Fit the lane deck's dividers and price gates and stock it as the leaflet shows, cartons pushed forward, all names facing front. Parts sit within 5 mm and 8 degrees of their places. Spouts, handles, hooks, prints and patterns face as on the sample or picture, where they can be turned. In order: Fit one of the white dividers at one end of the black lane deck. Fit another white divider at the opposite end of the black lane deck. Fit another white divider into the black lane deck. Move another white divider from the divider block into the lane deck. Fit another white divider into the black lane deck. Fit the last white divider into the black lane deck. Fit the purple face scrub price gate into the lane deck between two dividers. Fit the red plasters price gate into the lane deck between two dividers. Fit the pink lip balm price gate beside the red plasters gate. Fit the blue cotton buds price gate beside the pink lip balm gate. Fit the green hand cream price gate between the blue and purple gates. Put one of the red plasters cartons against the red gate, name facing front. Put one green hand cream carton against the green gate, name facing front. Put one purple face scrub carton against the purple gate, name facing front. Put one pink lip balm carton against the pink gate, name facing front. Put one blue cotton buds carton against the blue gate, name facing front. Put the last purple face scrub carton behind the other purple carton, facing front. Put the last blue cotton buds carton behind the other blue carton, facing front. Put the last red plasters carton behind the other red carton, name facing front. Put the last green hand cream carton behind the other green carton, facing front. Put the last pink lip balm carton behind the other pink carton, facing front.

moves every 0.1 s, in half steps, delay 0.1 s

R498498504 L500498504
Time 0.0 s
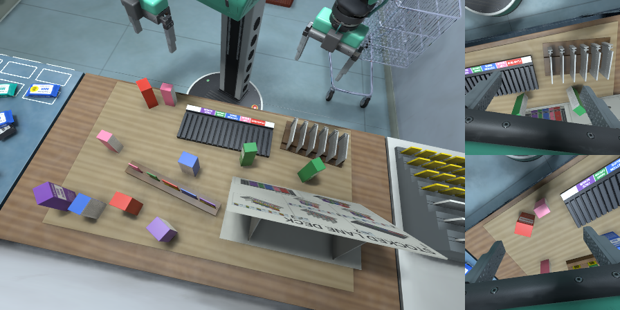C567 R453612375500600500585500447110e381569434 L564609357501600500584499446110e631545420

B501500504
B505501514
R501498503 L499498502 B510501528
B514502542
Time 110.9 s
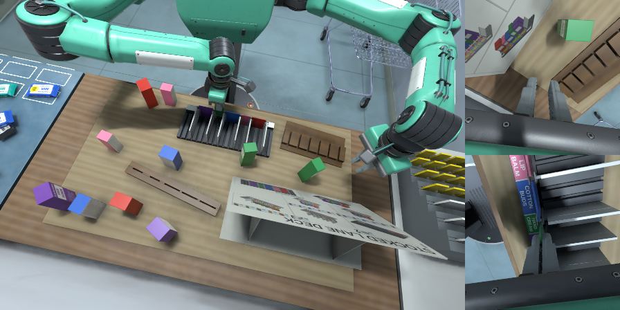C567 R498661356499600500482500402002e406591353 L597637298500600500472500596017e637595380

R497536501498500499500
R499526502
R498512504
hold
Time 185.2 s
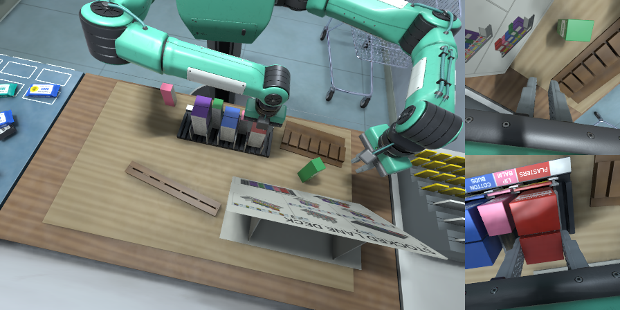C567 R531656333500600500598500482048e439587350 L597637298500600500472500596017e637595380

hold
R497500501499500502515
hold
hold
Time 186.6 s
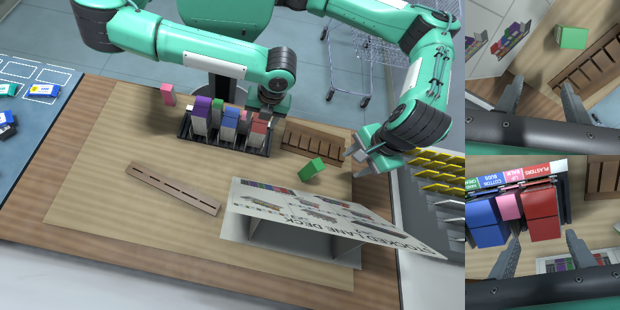C567 R527640332499600500598501482063e434578352 L589640300501600500467500595052e635596378

R394484461 L423528519500488500500
R381496459e406504512 L447520516500492500500e484502483
R381498459e408504518 L473510509500496500500
R385496461e414512519
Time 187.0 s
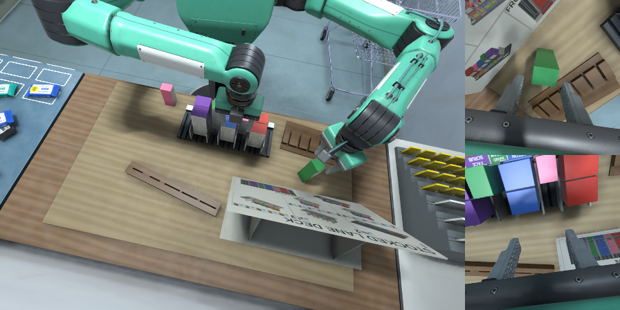C567 R504637323500600500598500482063e413578355 L575645303501600500460501592052e632596375

R383498460e417514522
R380498458e419512526 L499498502
R378498458e425516527
R378498458e431514530
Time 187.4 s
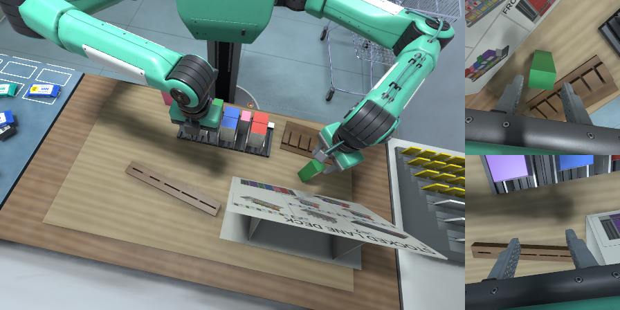C567 R479636313500600500598500482063e395581360 L575646303501600500460500592052e633597375

R381498459e441514528
R383496460500500500500e445514528
R386498459e453514525
R396500462e464512522
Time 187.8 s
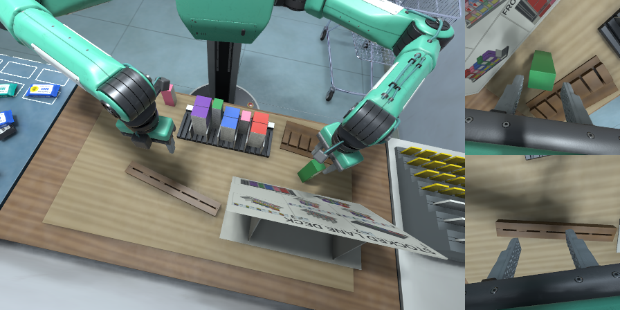C567 R453636304501600500598499482063e382584367 L575645303501600500460500592052e633596375

R414500471
R446498483
R472496493
R492498498
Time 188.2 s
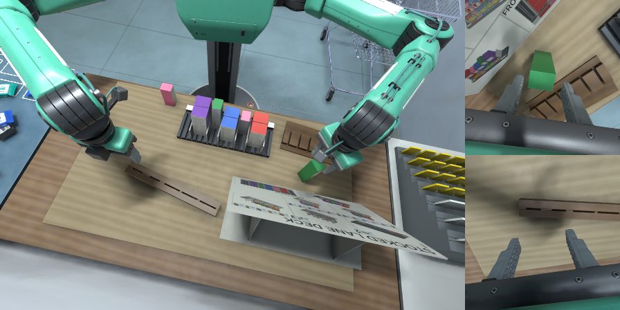C567 R437636298501600501598499482063e377585370 L575645303501600500460500592052e632597375

hold
hold
R499498502
L498500504500500500497
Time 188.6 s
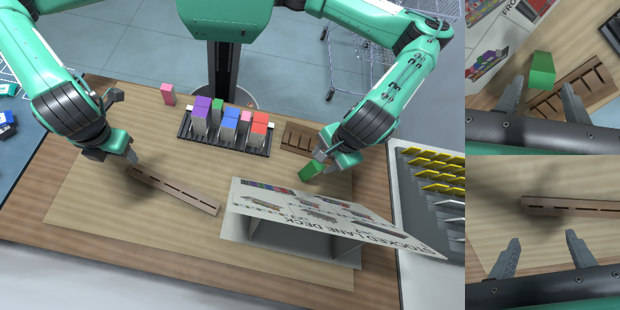C567 R437636297500600500598500482063e377585370 L575645303501600500460500592052e632597375

L501510503500498500496
L502522501
L503530499499500502497
L500532500499500502500
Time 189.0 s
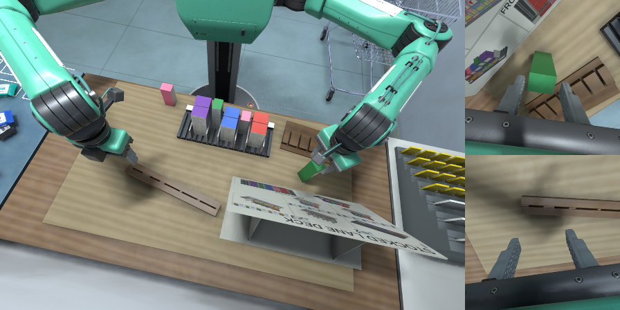C567 R437636297500600500598500482063e377585370 L575650303500600500459500591045e633599375

L501520503500500500497
hold
L498496504500500500497
hold
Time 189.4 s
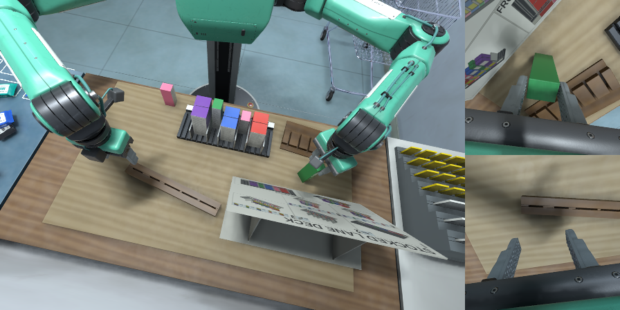C567 R437636297500600500598500482063e377585370 L575653303500600500459500591039e633600375

L499498502500500500497
hold
hold
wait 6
L502490501
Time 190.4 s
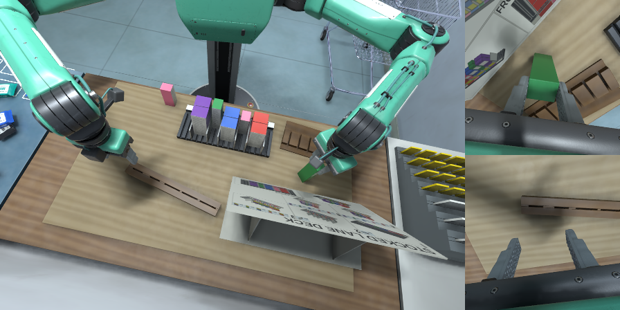C567 R437636297500600500598500482063e377585370 L575653303500600500459500591038e633600375

L499474502
L493440505498508499500
L484412510498522499500e489464495
L464396517498548499500e480454487
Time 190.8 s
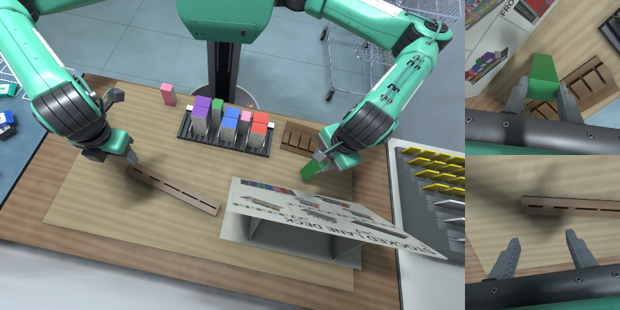C567 R437636297500600500598500482063e377585370 L574641303500600500466500594038e632596375

L444390525498574499500e470454480
L431396530498590499500e466460478
L427408532498594499500e463464476
L426434534498598499500e462476474
